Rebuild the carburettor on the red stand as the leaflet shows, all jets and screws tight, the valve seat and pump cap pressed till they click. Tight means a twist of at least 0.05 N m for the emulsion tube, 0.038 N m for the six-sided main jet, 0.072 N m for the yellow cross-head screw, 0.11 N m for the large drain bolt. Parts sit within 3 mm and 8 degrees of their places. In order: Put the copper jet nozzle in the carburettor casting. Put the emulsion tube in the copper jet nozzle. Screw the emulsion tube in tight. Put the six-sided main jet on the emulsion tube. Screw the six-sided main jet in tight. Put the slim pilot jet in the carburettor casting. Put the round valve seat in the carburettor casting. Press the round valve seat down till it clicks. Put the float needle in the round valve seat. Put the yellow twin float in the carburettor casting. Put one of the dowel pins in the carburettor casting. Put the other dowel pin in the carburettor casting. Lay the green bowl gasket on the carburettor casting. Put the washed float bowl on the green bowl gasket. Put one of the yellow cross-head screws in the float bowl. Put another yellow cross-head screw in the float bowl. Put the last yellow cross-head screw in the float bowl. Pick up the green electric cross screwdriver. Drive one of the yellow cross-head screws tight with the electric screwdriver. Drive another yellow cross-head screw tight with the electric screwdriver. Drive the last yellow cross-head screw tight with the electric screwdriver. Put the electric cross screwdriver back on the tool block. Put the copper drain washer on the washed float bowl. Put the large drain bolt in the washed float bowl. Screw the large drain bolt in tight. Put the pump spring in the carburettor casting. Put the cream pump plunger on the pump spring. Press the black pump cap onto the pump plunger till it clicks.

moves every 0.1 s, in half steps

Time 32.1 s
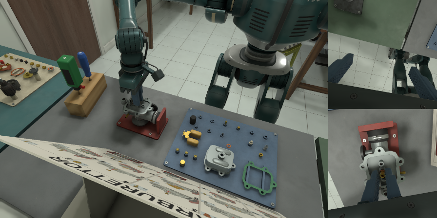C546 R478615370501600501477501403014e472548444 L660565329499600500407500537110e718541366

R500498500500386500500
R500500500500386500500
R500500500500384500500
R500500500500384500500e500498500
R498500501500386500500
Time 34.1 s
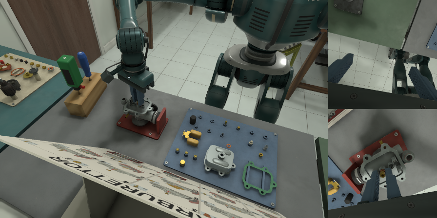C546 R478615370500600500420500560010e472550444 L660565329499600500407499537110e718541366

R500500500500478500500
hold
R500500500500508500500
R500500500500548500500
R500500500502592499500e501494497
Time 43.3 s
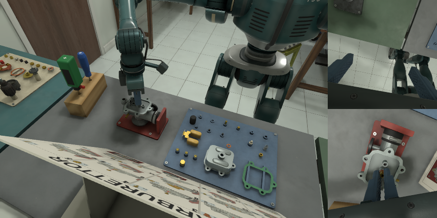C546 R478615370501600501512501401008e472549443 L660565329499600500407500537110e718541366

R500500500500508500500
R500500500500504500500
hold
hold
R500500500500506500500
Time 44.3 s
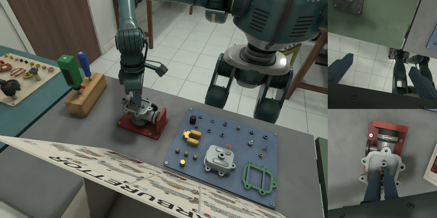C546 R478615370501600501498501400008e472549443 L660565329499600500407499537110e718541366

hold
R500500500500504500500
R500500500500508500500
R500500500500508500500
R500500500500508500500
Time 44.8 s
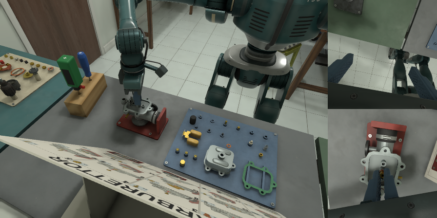C546 R478615370501600501494501400008e472549443 L660565329499600500407499537110e718541366

hold
hold
R500500500500502500510
R500500500500502500506
hold
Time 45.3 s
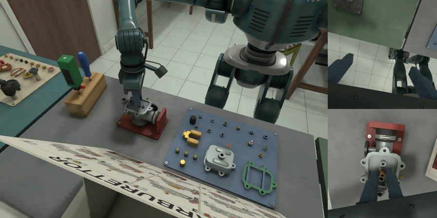C546 R478615370501600501491501400018e472549443 L660565329499600500407499537110e718541366

hold
hold
hold
R502480499
R506462499500494500504
R529466496500466500500e503482496
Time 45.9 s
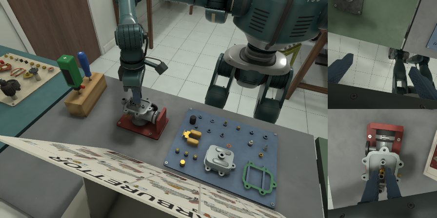C546 R478611370501600501493501400014e472548444 L660565329499600500407500537110e718541366

R557482493500438500500
R574496491501420502500
R580506490501414502500
R582510489500412500500
R582510489500412500500
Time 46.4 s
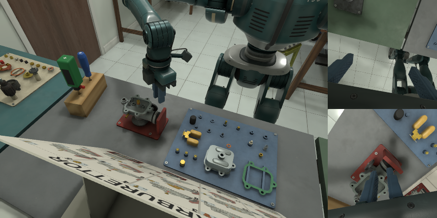C546 R497610368499600501561501421018e474546437 L660565329499600500407500537110e718541366

R582512489500412500500e510490459
R579512488499412498500
R582514489499410498500
R580516490500412500500
R580516490500414500500
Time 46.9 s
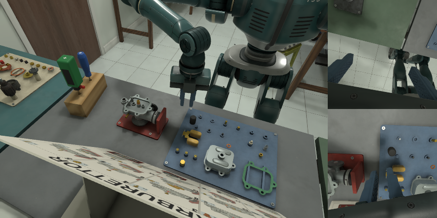C546 R520613365499600500600501493018e477545424 L660565330499600500407500537110e718541365

R580516490502412499500e522500443
R580516490502412499500e528498441
R580516490499412498500e532500441
R582516489499412498500
R579516488500412500500
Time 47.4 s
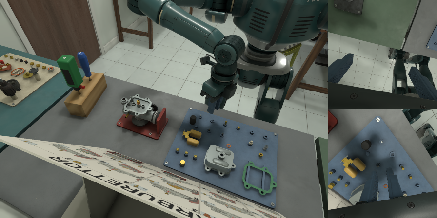C546 R542618362500600501571500570018e486546408 L660565329499600500407500537110e718541365

R579516488500412500500
R579518491500414500500
R572518492499418498500
R563520492501426497500
R544528493500450500500
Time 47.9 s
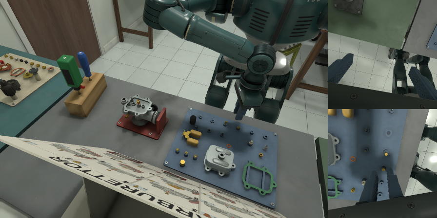C546 R562623360500600501501499600018e498550393 L660565329499600500407500537110e718541365

R528536497500474500500
R512534498499490498500
R504526500
R500512500500500500500
R500504500
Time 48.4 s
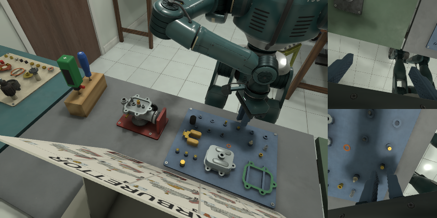C546 R566630359500600501488499599018e502554390 L660565329499600500407500537110e718541366

hold
hold
R498514501498496501500e500500500
R498528501498494501500e503506496
R500528500500494500500
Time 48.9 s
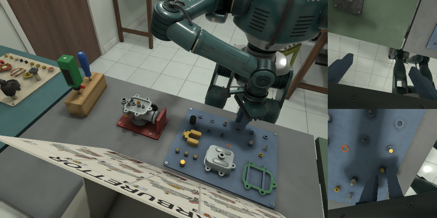C546 R566634359500600500486500599018e502555390 L660564329499600500407499537110e718541366

R500524500500496500500
R500522500
R499514498
R500508500
hold
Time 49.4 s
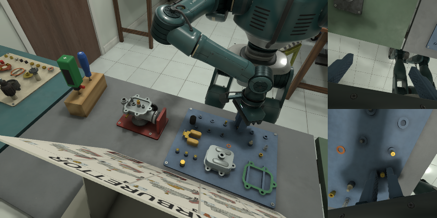C546 R566638359499600500484500599018e503558389 L660565330499600500407500537110e718541366

hold
R500500500500500500482
hold
hold
hold
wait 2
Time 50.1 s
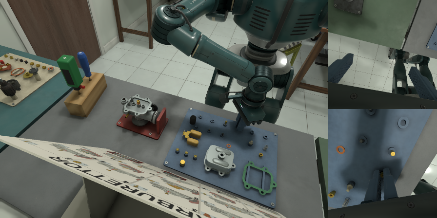C546 R566638359499600500484500599007e503558389 L660565329499600500407500537110e718541366

R500480500
R498456501
R483432502500494500500
R462422504500488500500
R433436510500478500500
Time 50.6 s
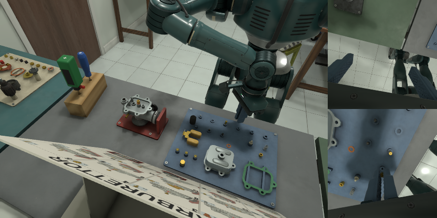C546 R562625360500600500480500598007e498550393 L660565329499600500407499537110e718541366

R410458513500468500500
R398466512500464500500
R395468514501466502500
R395468514501466502500e452484581
R396470513500464500500
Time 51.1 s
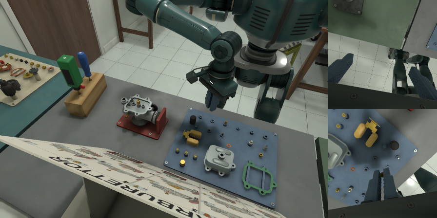C546 R535615363500600500450500587007e482546414 L660565329499600500407499537110e718541366

R396470513501464502500
R396470513501464502500
R395474514501464502500
R395480514500464500500
R392486513500464500500
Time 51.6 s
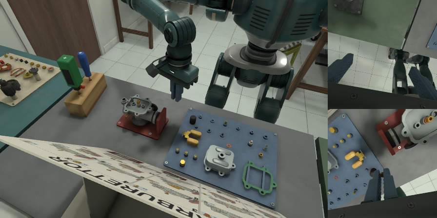C546 R506607367501600500424501565007e474546434 L660565329499600500407499537110e718540366

R392492513501464502500e492504545
R396496513501466502500e495498539
R409500511501470502500e496504531
R432508508501476502500e498508517
R455514505501484502500
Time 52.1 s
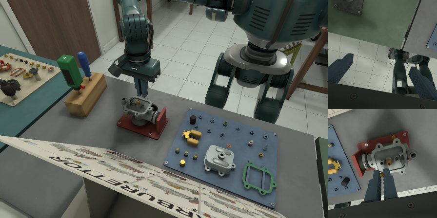C546 R481607370501600501409501541007e472548444 L660565330499600500407499537110e718541366

R477520503
R492522502
R500514500
hold
hold
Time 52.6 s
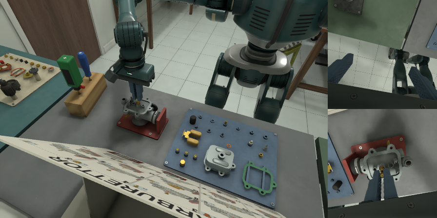C546 R478611370500600501408500538007e472549444 L660565329499600500407499537110e718541366

hold
hold
R501504497498498501500
R501506497
R500506500
R498504501
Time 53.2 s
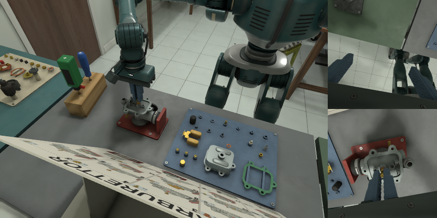C546 R478612370500600500407500537007e472549444 L660565329499600500407500537110e718541366

R500506500
hold
R500502500
hold
hold
R502500499500548500500
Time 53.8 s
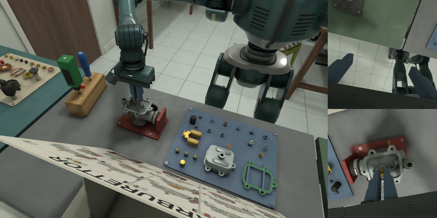C546 R478612370500600501409500542007e472550444 L660565330499600500407500537110e718541366

R502500499500594500500
R500500500500608500500
R500500500499610498500e501494497
R502500499497610499500
R502500499498610501500
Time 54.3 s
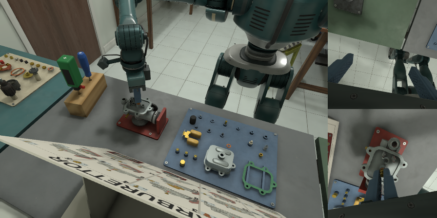C546 R477613370499600501489499599007e472549444 L660565330499600500407500537110e718541366

R502500499500610500500
R502500499500610500500
R502500499500610500500e501494497
R502500499499612498500
R502500499500612500500
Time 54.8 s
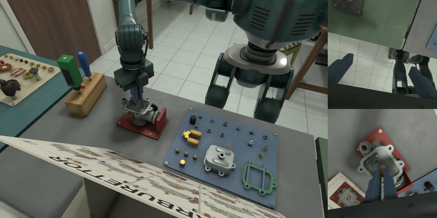C546 R478613370500600502581499559007e472549444 L660565330499600500407500537110e718541366

R502500499500610500500
R502500499498608501500
R502500499498610501500e501494497
R502500499499610498500
R501500497499604498500
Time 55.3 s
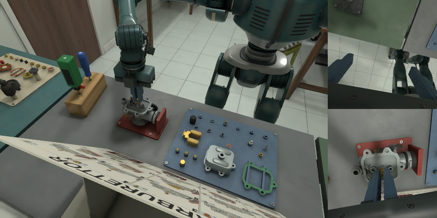C546 R478613370500600502592500461007e472548443 L660565330499600500407500537110e718541366

R501500497500580500500
R501500497500554500500
R501500497500540500500
R501500497500536500500
R499500498498536501500
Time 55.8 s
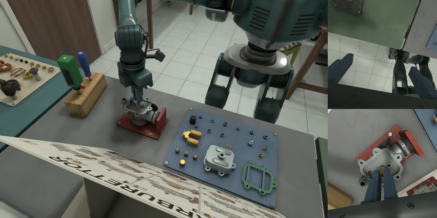C546 R478613370500600502563501422007e472549443 L660565330499600500407500537110e718541366

R499500498498542501500e500494504
R501500497500566500500
R501500497500594500500
R501500497500606500500
R499500498500610500500e500496504
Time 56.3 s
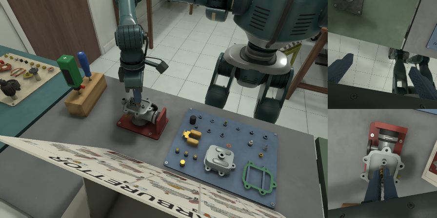C546 R478613370501600502491502400007e472548443 L660565330499600500407500537110e718540366

R499500498500612500500
R499500498500612500500
R499500498500610500500
R500500500498602501500e501492502
R500500500498564501500
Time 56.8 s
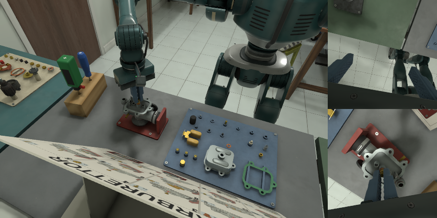C546 R478613370500600500412500453007e472547444 L660565329499600500407499537110e718541366

R500500500500522500500
hold
R502500499500500500500
hold
R500500500500500500510
R500500500500500500506
hold
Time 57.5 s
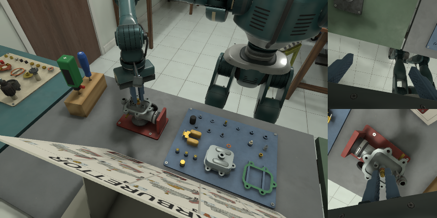C546 R478613370500600501410501456017e472547443 L660565329499600500407500537110e718541366

R500500500
R500500500500492500500
R500498500500452500500
R500498500500408500500
R498500501500390500500
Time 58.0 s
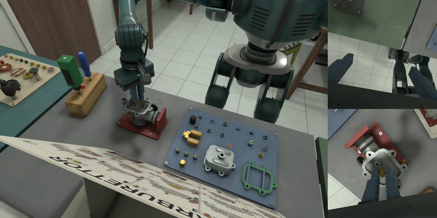C546 R478612370501600501431501428013e472547443 L660565329499600500407500537110e718541366

R498500501500386500500
R500500500500384500500
R501500502500384500500e501494497
R500500500500384500500
R500498500500386500500
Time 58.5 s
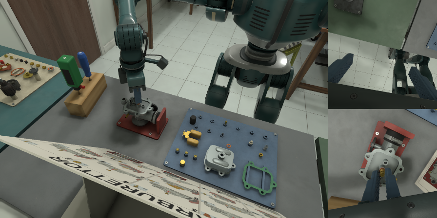C546 R478612370501600501532501405013e472548443 L660565329499600500407500537110e718541366

R500500500500386500500
R500500500500384500500
R500500500500386500500
R500500500500386500500e500498500
R500500500500384500500
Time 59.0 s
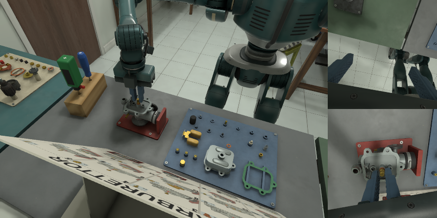C546 R478612370500600502599500484013e472549443 L660565329499600500407499537110e718540366

R500500500500384500500
R500502500500386500500
R500500500500386500500e500498504
R500500500500384500500
R500500500500384500500
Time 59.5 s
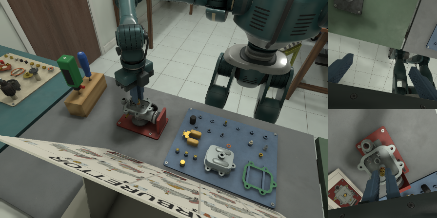C546 R478612370499600501559499580013e472549443 L660565329499600500407499537110e718541366

R500500500500384500500
R500500500500386500500e500498500
R500500500500386500500
R500500500500384500500
R500502500500384500500
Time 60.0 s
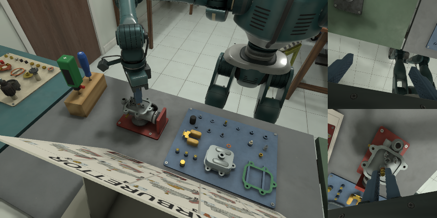C546 R478612370500600500456499590013e472550444 L660565329499600500407500537110e718540366

R500500500500394500487e500500500
R500500500500434500500
R500500500500476500500
hold
R502500499500508500500
